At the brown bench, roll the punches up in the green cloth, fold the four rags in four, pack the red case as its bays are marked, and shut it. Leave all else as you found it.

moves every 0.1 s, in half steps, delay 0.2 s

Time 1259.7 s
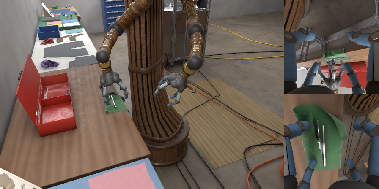C531 R448676551515599506590489458149t500415679i584500679m500584679r416500679e449591649 L528666526445582515537540416119t500570679i570500679m500431679r431500679e588592616

R494504498r501500500
R493504497t500502501
R493502497r499499500
R494502498
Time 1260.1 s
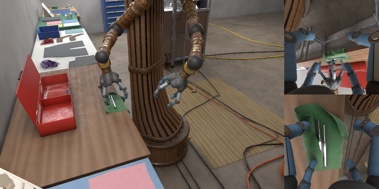C531 R448676550515599506590489457148t500416679i584500679m500584679r416501679e448591648 L528666526445582515537540416119t500570679i570500679m500431679r431500679e588592616

R494502498t500500501
R493502497t500499500
R493502497t500499500
R493502497t500499500
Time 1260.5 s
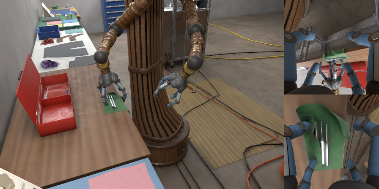C531 R446676549516599507590489457147t500417680i584500679m500584679r416500679e448591647 L528666526445582515537540416119t500570679i570500679m500431679r431500679e588592616

R493502497t500499500
R493500497
R494498498
R494498498
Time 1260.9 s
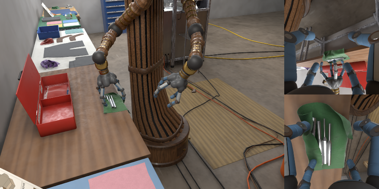C531 R444677548516598506590488457148t500416680i584500679m500584679r416500679e447591646 L528666526445582515537540416119t500570679i570500679m500431679r431500679e588592617

R493498497
hold
R497498501
Rt500500499r499500499
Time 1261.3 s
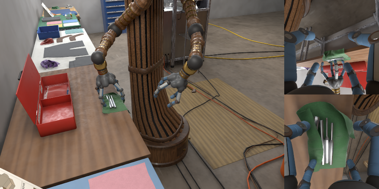C531 R443677547517598506590487458149t500416680i584500679m500584679r416500679e446591645 L528666526445582515537540416119t500570679i570500679m500431679r431500679e588592617

hold
R501496503
R505496504
R507498505
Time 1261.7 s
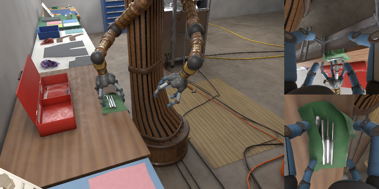C531 R443676547517598506590487458149t500416679i584500679m500584679r416500679e446591645 L528666526445582515537540416119t500570679i570500679m500431679r431500679e588592617

R507500505
R509498505
R509498505
R507500505
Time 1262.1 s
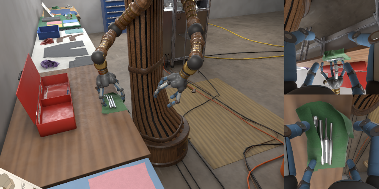C531 R444676548517598506590487457149t500416679i584500679m500584679r415500679e447591646 L528666526445582515537540416119t500570679i570500679m500431679r431500679e588592617

R507500503
R507498503
R507498505
R506500507
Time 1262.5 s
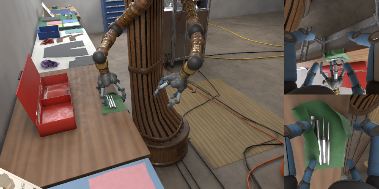C531 R446676548517598506590487458149t500416679i584500679m500584679r415500679e447591646 L528666526445582515537540416119t500570679i570500679m500431679r431500679e588592617

R507500505
R507498505
R505498504500500500500
Rt500500501
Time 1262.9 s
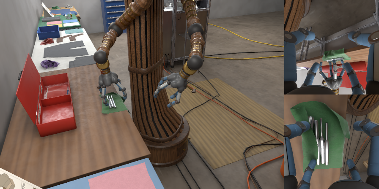C531 R447676549516598506590488458149t500415678i584500679m500584679r415500679e448591647 L528666526445582515537540416119t500570679i570500679m500431679r431500679e588592617

hold
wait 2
R499494502t500501500
R497488501
R497486501
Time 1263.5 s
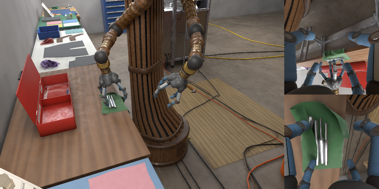C531 R447676549516599506590488458150t500415679i584500679m500584679r415500679e448591647 L528666526445582515537540416119t500570679i570500679m500431679r431500679e588592617

R496486499
R489494494500504500500
R482500491500510500500
R481504489500512500500
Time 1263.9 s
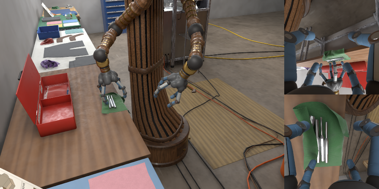C531 R446673548516598506590488457149t500415679i584500679m500584679r415500679e447590647 L528666526445582515537540416119t500570679i570500679m500431679r431500679e588592617

R481504489500510500500
R489506494500506500500
R496510499
R499512502
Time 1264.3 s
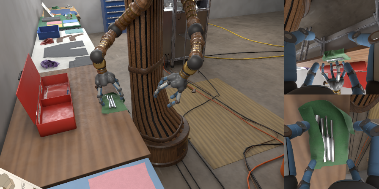C531 R442674546517598505586488450149t500415679i584500679m500584679r415500679e447592645 L528666526445582515537540416119t500570679i570500679m500431679r431500679e588592617

R501512503
R501510503
R499510502
R499512502r500500501
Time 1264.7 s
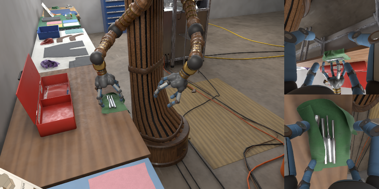C531 R442677546517598505586488450149t500415679i584500679m500584679r415500678e447593644 L528666526445582515537540416119t500570679i570500679m500431679r431500679e588592617

R499514504r500499501
R497514503
R496512500
R494510500505498498500r499498502
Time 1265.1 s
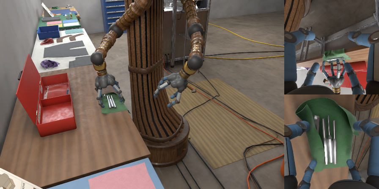C531 R441678546516599502586488450149t500415679i584500679m500584679r416502678e448593645 L528666526445582515537540416119t500570679i570500679m500431679r431500679e588592616

R494510500
R494508500508496496500r497497502
R493504497r500499500
R492504499503498497500
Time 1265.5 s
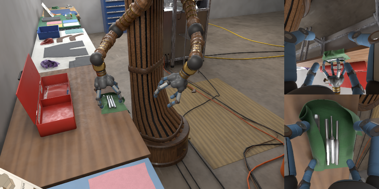C531 R440679545515599503586488451149t500416679i584500679m500584679r415500680e448593645 L528666526445582515537540416119t500570679i570500679m500431679r431500679e588592616

R492504499503498497500
R492502499r496499500
R492502499503498499500
R489504500501498498500r495498500
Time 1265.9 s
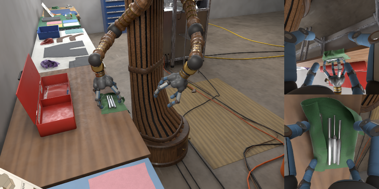C531 R438679544516599504587488453149t500416679i584500679m500584679r418501679e446593643 L528666526445582515537540416119t500570679i570500679m500431679r431500679e588592616

R489504500501498498500r494498500
R490502498503498499500r493498499
R490502498503498499500t500498500
R490504498501498498500r493497499
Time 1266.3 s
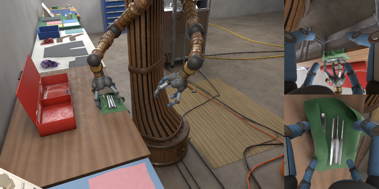C531 R437679544516599504588488454148t500416679i584500679m500584679r418501679e445592642 L528666526445582515537540416119t500570679i570500679m500431679r431500679e588592616

R492502499501498498500r492497500
R492502499r495498500
R492502499501498498500
Rr497499500
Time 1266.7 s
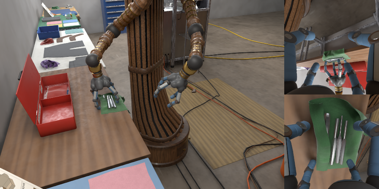C531 R435679543516599505589488455149t500415679i584500679m500584679r414499679e444592641 L528666526445582515537540416119t500570679i570500679m500431679r431500679e588592616

hold
Rt500499499r498499500
hold
R499500502
R502490501r498499500
R504476501t500501501r499499500e496500494
R506466500r502501500e495498496
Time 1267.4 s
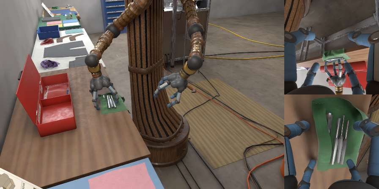C531 R434679543516599505589488456150t500415678i584500679m500584679r414499679e443591640 L528666526445582515537540416119t500570679i570500679m500431679r431500679e588592616

R508468501t500503500i498500500m500498500r503501500
R512484502500500504500t500501500i500500499m500500499r501501500
R516500504498502510500t500505500i493500500m500493500r507501501
R520506503496504511500t500501500i498500500m500498500r503500500
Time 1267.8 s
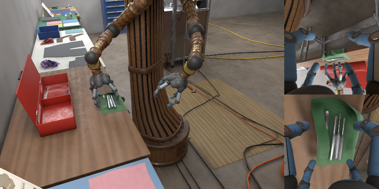C531 R435673542516599505589488456148t500416679i584500679m500584679r414499679e443591641 L528666526445582515537540416119t500570679i570500679m500431679r431500679e588592617

R521506501496504509500t500503500i494500500m500494500r505500500
R521508501496504509500t500502500i495500500m500495500r504500500
R519508501496502511500t500505500i495500500m500495500r505500500
R518506503496502511500t500508500i495500500m500495500r505500500
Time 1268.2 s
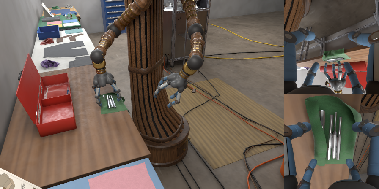C531 R439674543509600503589494454141t500419679i580500679m500580679r418500679e445592643 L528666526445582515537540416119t500570679i570500679m500431679r431500679e588592617

R518506503496504509500t500503500i496500500r505500500
R512510502498502506500t500501500r505500500
R506512502t500501500i497500500m500496500
R499512502t500507499i490500499m500489499r510500499
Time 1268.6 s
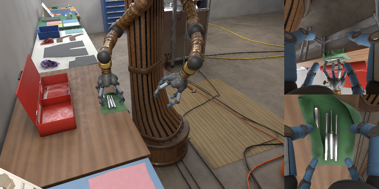C531 R442676542501600500588499452128t500426679i574500679m500573679r424500679e449593646 L528666526445582515537540416119t500570679i570500679m500431679r431500679e588592617

R499514502t500501500i498500500m500498500r502500500
R499514502t500500501i502500500m500503500r499500500
R501514503t500498501
R501514503r497500500
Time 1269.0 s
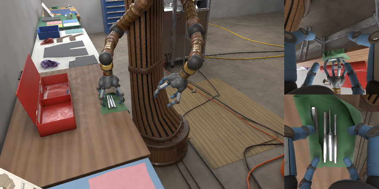C531 R443679542500600500588500452118t500429678i567500678m500566678r431500678e449594645 L528666526445582515537540416119t500570679i570500679m500431679r431500679e588592617

R500516504t500501499r496501501
R496516500r495501502
R492514499
R492514499506498496500r494500503
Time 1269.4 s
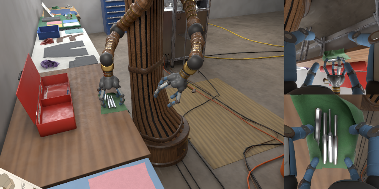C531 R443681542499600498588500452125t500427679i571500679m500572679r430500677e450595646 L528666526445582515537540416119t500570679i570500679m500431679r431500679e588592616

R489512500r492500503
R489512500508498496500r490500503
R489514500r489499502
R489514500r489498502
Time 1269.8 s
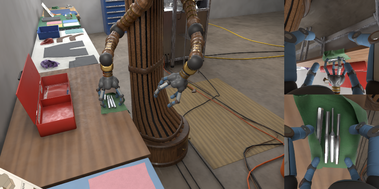C531 R442681541498600497588500453124t500428678i572500679m500572679r432501678e450594646 L528666526445582515537540416119t500570679i570500679m500431679r431500679e588592616

R489512500508498496500
R489512500r490496502
R490512498r490495502
R490512498508500496500r490495502
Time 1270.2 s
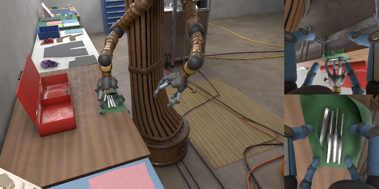C531 R440681540498600497589500455124t500428678i572500679m500572679r429503678e449594645 L528666526445582515537540416119t500570679i570500679m500431679r431500679e588592616

R487512500508498496500r490494502
R487512500r490495502
R489512500508500496500r490494502
R491510496i501499501r500499501
